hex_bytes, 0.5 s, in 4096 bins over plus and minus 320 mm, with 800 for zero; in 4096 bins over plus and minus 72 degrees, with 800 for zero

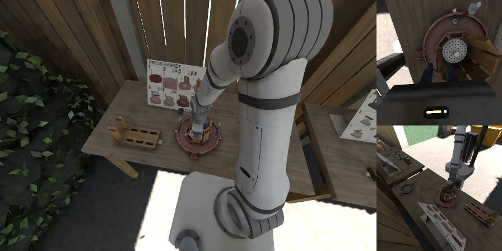R 48 641 383, -1 100 0, 18 0 98, 32. Base. Camera 784, 0 83 55, 100 0 0

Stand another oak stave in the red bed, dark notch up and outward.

9C57BF625800800800B66800800800
